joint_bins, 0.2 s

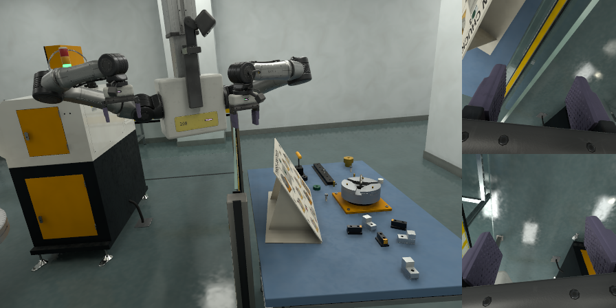R joints 146 66 -119 123 -60 98 -127, 364 -325 463, 0 0 -100, 0 -100 0, 94. L joints 108 27 -92 100 107 -93 73, 497 78 399, 0 0 -100, 0 -100 0, 68. Torso joints 401. Base. Camera 1503 -335 628, -90 31 -30, 35 93 -9

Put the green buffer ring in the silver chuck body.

128 128 128 128 128 128 128 255 123 156 125 154 121 131 125 138 128 128 128 128
